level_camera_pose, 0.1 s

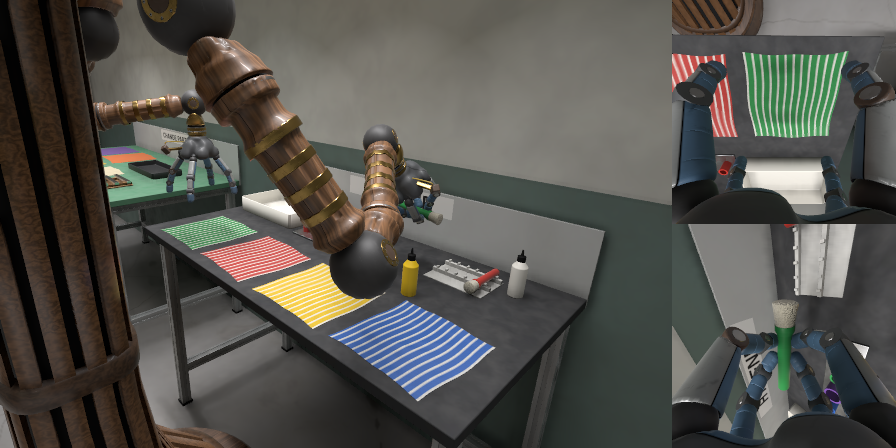R 244 342 1114, 48 74 47, -88 43 22, 26, tips 0 -23 178, 24 2 177, 3 22 178, -21 -3 178. L -450 360 1361, 0 100 0, -100 0 1, 195, tips 0 110 179, 110 0 179, 0 -110 179, -110 0 179. Base. Camera 529, 1 33 94, 100 -2 0
R561585528548574547412543522026t500500500i500500500m500500500r500500500 L388590590500600500400500501195t500500500i500500500m500500500r500500500 B500500500

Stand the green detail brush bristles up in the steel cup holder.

R559585530550571549414549516010t501511495i486490493m488484491r515511492
